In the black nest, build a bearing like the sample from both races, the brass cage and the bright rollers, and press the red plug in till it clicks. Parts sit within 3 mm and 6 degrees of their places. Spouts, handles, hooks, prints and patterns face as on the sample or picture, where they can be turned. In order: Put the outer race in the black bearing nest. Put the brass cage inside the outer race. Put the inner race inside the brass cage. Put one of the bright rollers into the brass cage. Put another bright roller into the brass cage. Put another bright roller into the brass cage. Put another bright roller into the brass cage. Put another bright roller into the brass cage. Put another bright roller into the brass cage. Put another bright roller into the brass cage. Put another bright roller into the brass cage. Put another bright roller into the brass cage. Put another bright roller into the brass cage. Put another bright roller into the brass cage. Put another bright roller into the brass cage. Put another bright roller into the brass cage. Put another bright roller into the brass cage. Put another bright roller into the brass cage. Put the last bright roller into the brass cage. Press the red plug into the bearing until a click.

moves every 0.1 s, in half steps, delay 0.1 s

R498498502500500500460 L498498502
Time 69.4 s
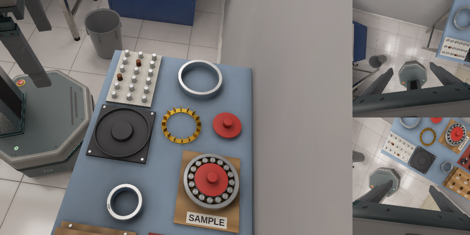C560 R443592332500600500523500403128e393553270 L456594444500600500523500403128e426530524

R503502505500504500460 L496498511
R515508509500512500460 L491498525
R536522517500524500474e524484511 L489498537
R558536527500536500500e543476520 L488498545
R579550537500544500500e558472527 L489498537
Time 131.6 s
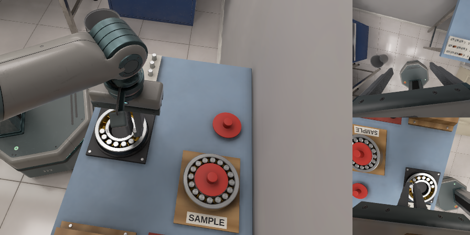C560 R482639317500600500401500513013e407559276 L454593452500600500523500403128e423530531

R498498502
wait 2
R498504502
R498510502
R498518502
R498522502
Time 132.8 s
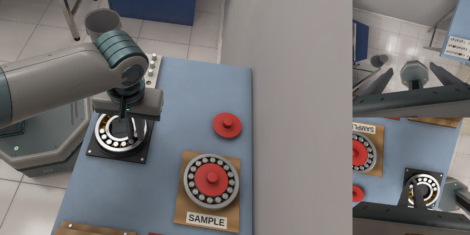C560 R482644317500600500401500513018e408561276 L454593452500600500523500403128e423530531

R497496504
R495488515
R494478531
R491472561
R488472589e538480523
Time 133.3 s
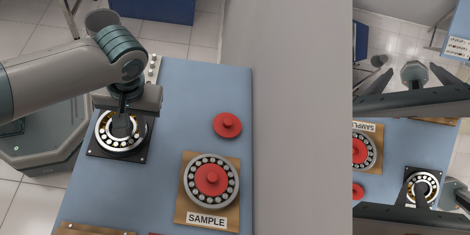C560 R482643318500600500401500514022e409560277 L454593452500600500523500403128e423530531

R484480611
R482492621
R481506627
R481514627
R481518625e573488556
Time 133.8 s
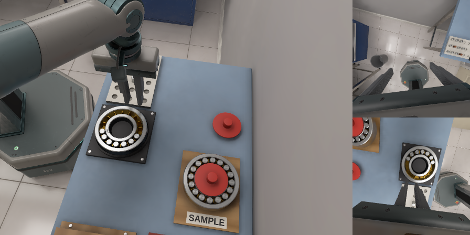C560 R479641343500600499401501513022e418557283 L454593452500600500523500403128e423530531

R483518617
R487516593
R488512565
R493504535
R495500517
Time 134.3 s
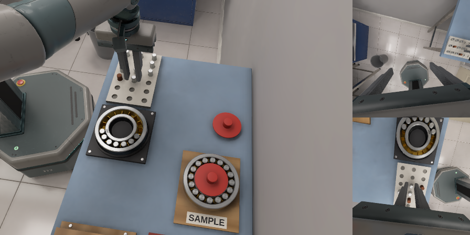C560 R476645362500600499401500513022e431555293 L454593452500600500523500403128e423530531

hold
hold
hold
R500502502
R500508502
R498514500
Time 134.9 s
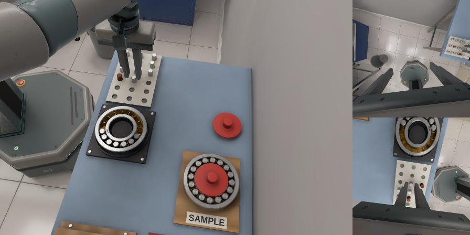C560 R476645364500600500401500513022e432555294 L454593452500600500523500403128e423530531

R498516500
hold
hold
hold
R498498502500500500488
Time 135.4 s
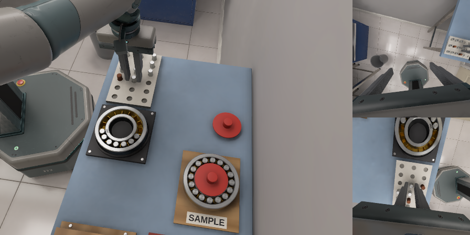C560 R476648364500600500401500513022e433557294 L454593452500600500523500403128e423530531

hold
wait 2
R498496502
R498488502500500500497
R498476500500500500497
R500456490500500500505
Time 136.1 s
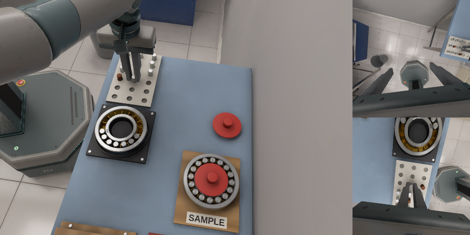C560 R476648364500600500401500513013e433556294 L454593452500600500523500403128e423530531

R502442476
R506442448e467484471
R510454423e454490461
R514472401e449500458
R516486391e447510458
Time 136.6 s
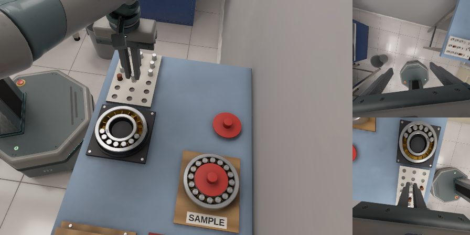C560 R478638357500600500401500513013e427554290 L454593452500600500523500403128e423530531

R517494387e446512460
R517498387
R516502389
R515506395
R511508417
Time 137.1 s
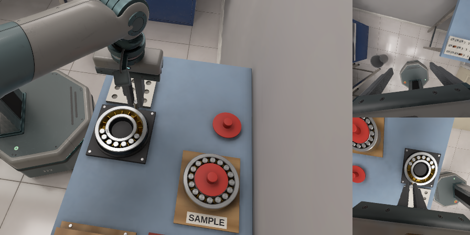C560 R481637336500600501401500513013e415556281 L454593452500600500523500403128e423530531

R507508442
R503504470
R500500488
hold
hold
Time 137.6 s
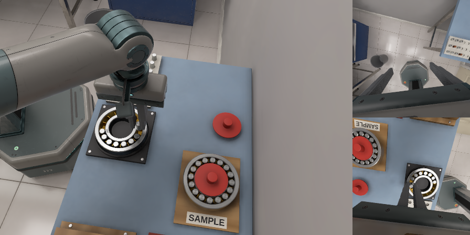C560 R483639321500600500401500513013e411559278 L454593452500600500523500403128e423530531

R498498502
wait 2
R498502502
R498510502
R498518502
R498524502
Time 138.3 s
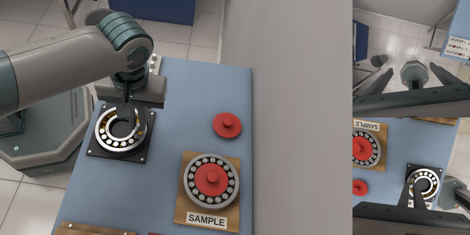C560 R483640321500600500401500513013e411559278 L454593452500600500523500403128e423530531

R498522502
R498520502
hold
R498504502500500500510
hold
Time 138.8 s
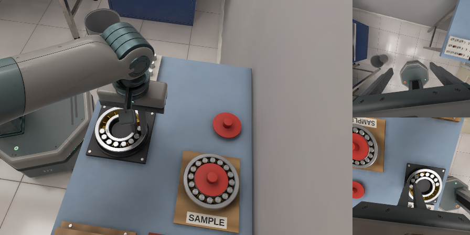C560 R484644321500600500401500513013e412560278 L454593452500600500523500403128e423530531

hold
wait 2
R497492514
R500484531
R503480564
R505478592e551476534
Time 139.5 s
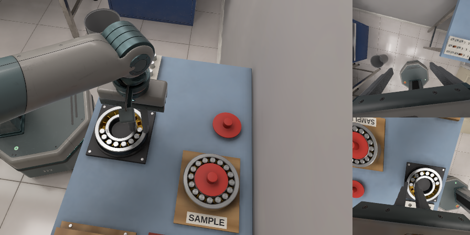C560 R484644323500600500401500513023e412560279 L454593452500600500523500403128e423530531

R507486617
R509494628
R508504634
R508510634
R509512630
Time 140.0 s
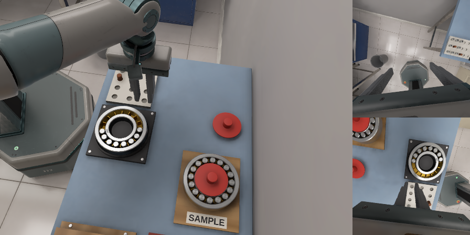C560 R486642345500600500401500513023e425556288 L454593452500600500523500403128e423530531

R506512621e574490575
R507508597
R503506570
R501502539
hold
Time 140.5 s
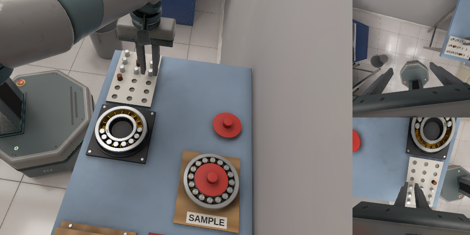C560 R488644368499600499401500513023e439554302 L454594452500600500523500403128e423530531

hold
hold
hold
hold
R498502502
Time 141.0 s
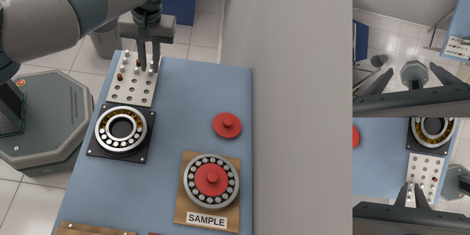C560 R488645370500600500401500513023e440554303 L454593452500600500523500403128e423530531

R498508500
R498514500
R498514500
R498510502
hold
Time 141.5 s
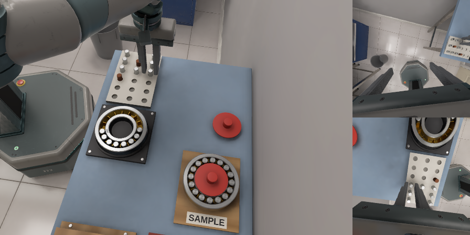C560 R488647370500600500401500513023e440555303 L454593452500600500523500403128e423530531

hold
hold
R496498501500500498487
hold
hold
hold
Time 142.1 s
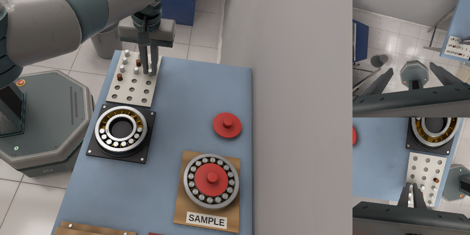C560 R488648370500600500401500513013e440555303 L454593452500600500523500403128e423530531

R498492502500500500497
R498484502500500500497
R497466495500500500505
R497448483
R493440460
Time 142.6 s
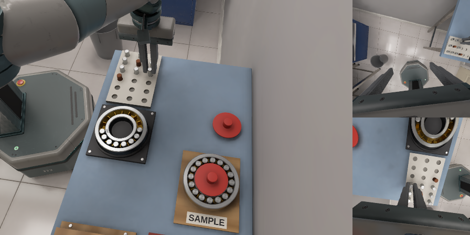C560 R488645369500600500401500513013e440555303 L454593452500600500523500403128e423530531

R490446433
R487462406
R487480392e438502440
R487492384
R487496382
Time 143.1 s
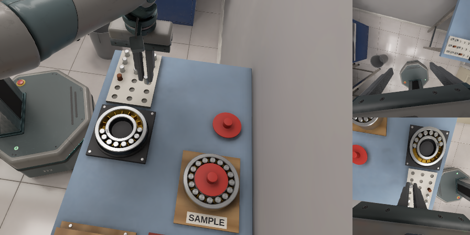C560 R486637353500600501401500513013e430553292 L454593452500600500523500403128e423530531

R485500383
R486502388
R487506404
R489508427
R492508454
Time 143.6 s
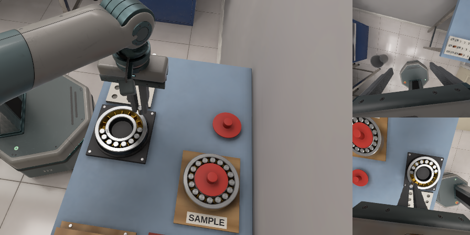C560 R484637332500600501401500513013e416557281 L454593452500600500523500403128e423530531

hold
hold
hold
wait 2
R498504502
R498510502
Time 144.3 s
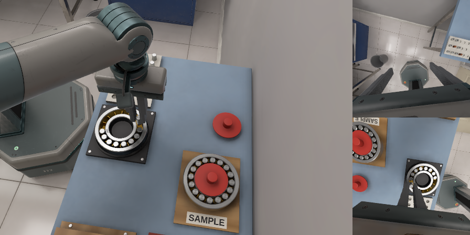C560 R483639326500600500401500513013e413558279 L454593452500600500523500403128e423530531

R498518502
R498522502
R498522502
R498520502
hold
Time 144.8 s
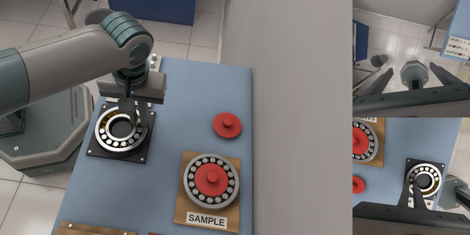C560 R483643326500600500401500513013e413559279 L454593452500600500523500403128e423530531

R498504502500500500510
R498498502500500500509
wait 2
R497496504
R495488513
R495480530e516486511
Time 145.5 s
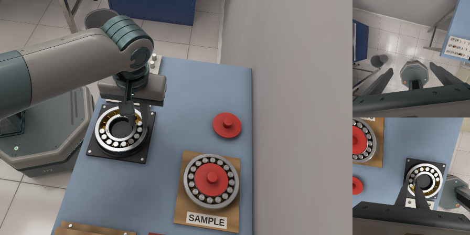C560 R483644326500600500401500513022e413560279 L454593452500600500523500403128e423530531

R491472559
R488470587
R484480609
R482492619
R479506622e567486553
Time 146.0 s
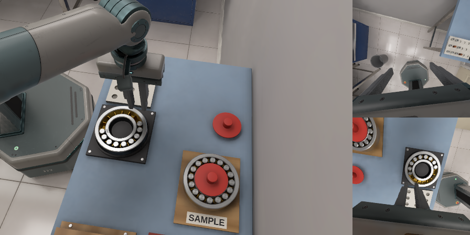C560 R482640338500600500401500513022e419557283 L454593452500600500523500403128e423530531

R481514625e572486560
R480518620e572488564
R481518612
R486516589
R488512565
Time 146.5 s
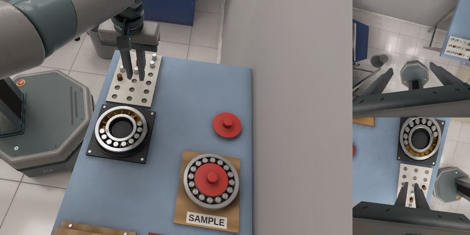C560 R479643361500600500401500513022e432554295 L454593452500600500523500403128e423530531

R493504535
R495500517
hold
hold
R498498502
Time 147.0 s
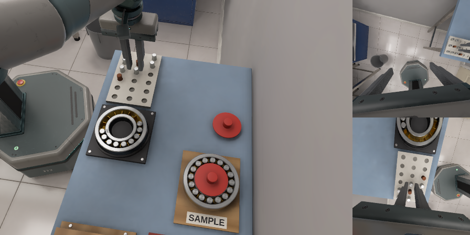C560 R477645371500600500401500513022e437554299 L454593452500600500523500403128e423530531

hold
R498502502
R498506502
R498512502
R498514502
R498512500
hold
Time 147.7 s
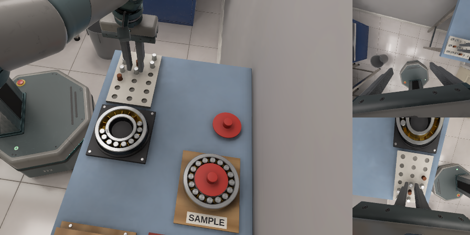C560 R477646371500600500401500513022e438555300 L454593452500600500523500403128e423530531

hold
R498498502
R498498502500500500488
hold
hold
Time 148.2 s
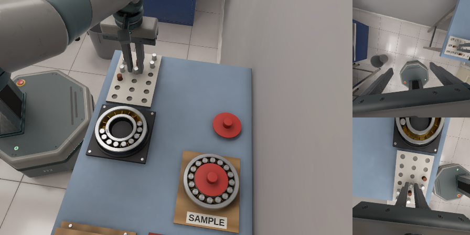C560 R477648371500600500401500513013e438555300 L454593452500600500523500403128e423530531

hold
R498494502498500500496
R498484502
R499466494
R500446480
R503440452
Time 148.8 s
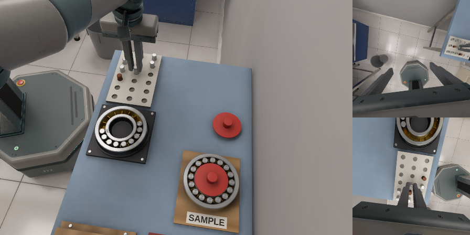C560 R477645371500600500401500513013e438555300 L455593452500600500523500403128e423530531

R505448418e448490450
R509464386e432498437
R510480368e425508433
R509492361500500500500e424516437
R511502364
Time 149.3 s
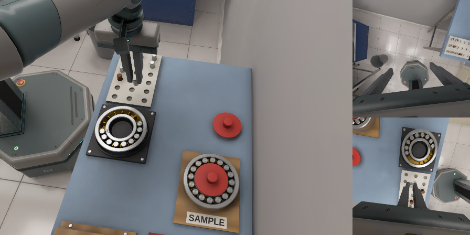C560 R479637351500600500401500513013e426553289 L454593452500600500523500403128e423530531

R509506384
R506508412
R502508443
hold
hold
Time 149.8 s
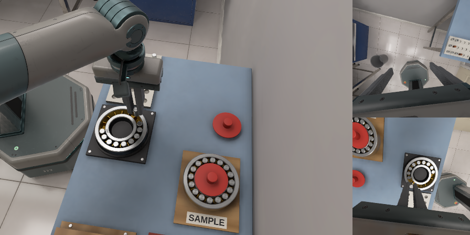C560 R481639330500600500401500513013e414557280 L454593452500600500523500403128e423530531

hold
hold
R498502502
R498510500
R498518500
R498524502
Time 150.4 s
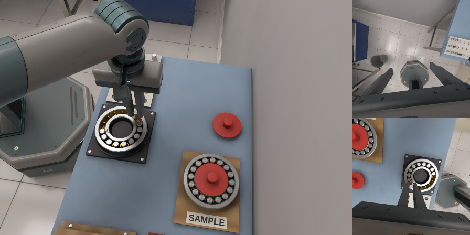C560 R481640330500600500401500513013e414558280 L454593452500600500523500403128e423530531

R498522502
R498518502
R498510502
R498506502500500500510
R498500502500500500509
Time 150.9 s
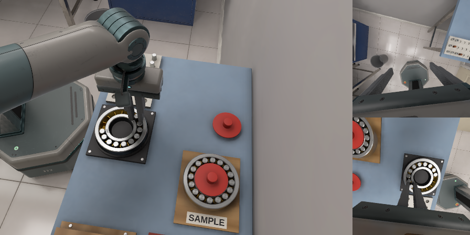C560 R481644330500600500401500513013e414559280 L454593452500600500523500403128e423530531

hold
hold
R497496504
R494488513
R489478528
R480472555
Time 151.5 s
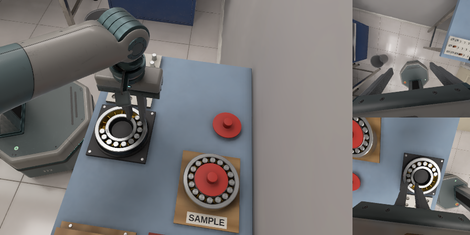C560 R481644330500600500401500513022e414559280 L454593452500600500523500403128e423530531

R471470582e529482520
R463478601e541476530
R461488613
R460494617
R458498616500500500500
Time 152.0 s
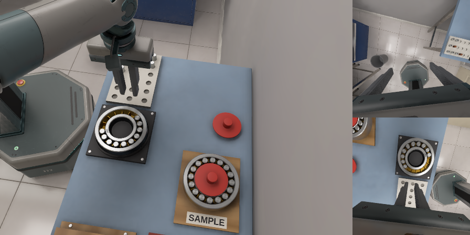C560 R475640349500600500401500513022e420555284 L454594452500600500523500403128e423530531

R459508614
R460518607
R468524586e555498553
R479524561
R486518534
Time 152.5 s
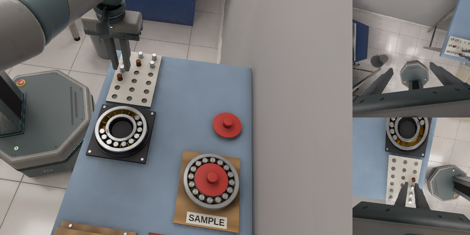C560 R468642369500600499401500513022e432554295 L454593452500600500523500403128e423530531

hold
hold
R498498502
hold
hold
hold
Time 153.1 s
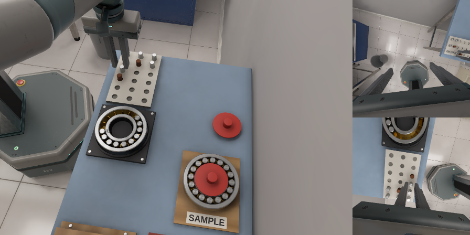C560 R467645373500600500401500513022e435554297 L454593452500600500523500403128e423530531

R498504502
R498510502
R498514502
R500514502
R500510502
hold
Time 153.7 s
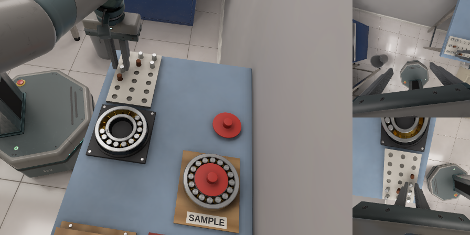C560 R467647373500600500401500513022e435555298 L454593452500600500523500403128e423530531

hold
hold
R498498502500500500488
hold
hold
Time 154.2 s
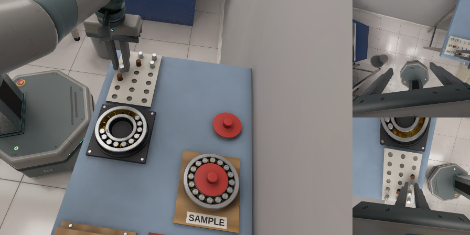C560 R467648373500600500401500513013e436555298 L454593452500600500523500403128e423530531

hold
R498492500500500500497
R498482500500500500497
R498466500500500498505
R498448498
R501442482
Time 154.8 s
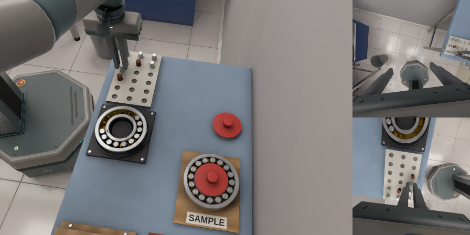C560 R467645373500600500401500513013e435555297 L454593452500600500523500403128e423530531

R507448461
R517464432e458494462
R523480407e448500454
R529490389
R530496381
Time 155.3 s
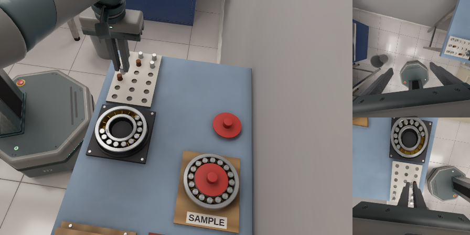C560 R470637361500600501401500513013e428552290 L454593452500600500523500403128e423530531

R530498380
R530504383
R524508401
R518510426
R511506453498500500500
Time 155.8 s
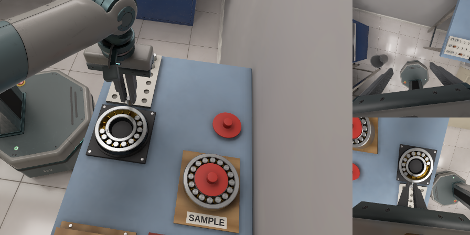C560 R477638337500600501401500513013e415557280 L454593452500600500523500403128e423530531

hold
hold
R498498500
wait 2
R498504502
R498510502
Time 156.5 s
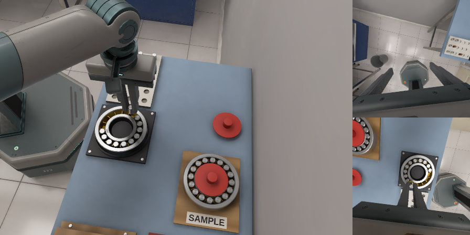C560 R478639333500600500401500513013e413558279 L454593452500600500523500403128e423530531

R498518502
R498524502
R498524502
R498520502
hold
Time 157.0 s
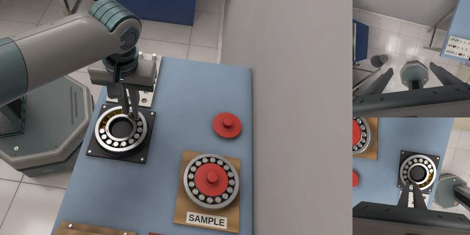C560 R478642333500600500401500513013e413559279 L454593452500600500523500403128e423530531

R496504501500500500510
R498498502500500500509
R498498502
hold
R497496504
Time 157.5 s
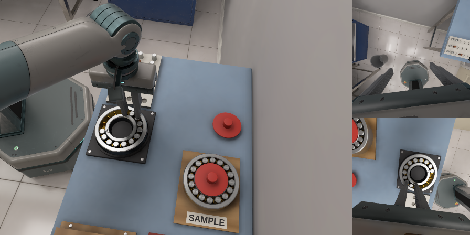C560 R478645333500600500401500513022e413559279 L454593452500600500523500403128e423530531

R501488514
R505478529e522484514
R512472557e543474530
R517472584e561470544
R523480606
R525492617
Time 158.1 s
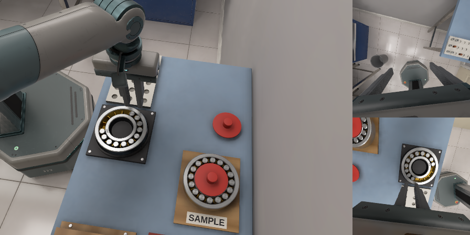C560 R479642338500600500401500513022e419556283 L454593452500600500523500403128e423530531

R526506623
R526514623
R525518618
R524518610e576500585
R518514589e558500570
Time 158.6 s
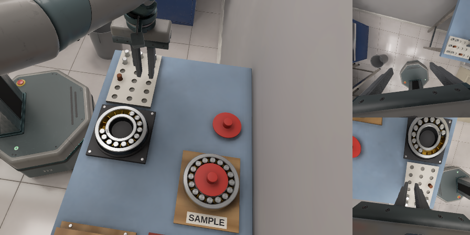C560 R485642362499600500401500513022e436553299 L454593452500600500523500403128e423530531

R513510563e541500552
R506506536e523500531
hold
hold
R498496502
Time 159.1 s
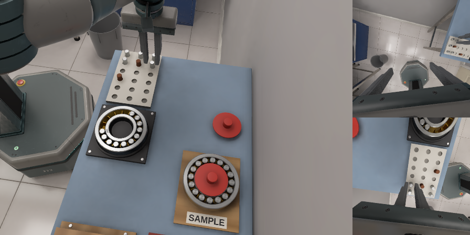C560 R489645377500600500401500513022e444553309 L454593452500600500523500403128e423530531

hold
hold
R498502502
R498508502
R498514502
R498514502
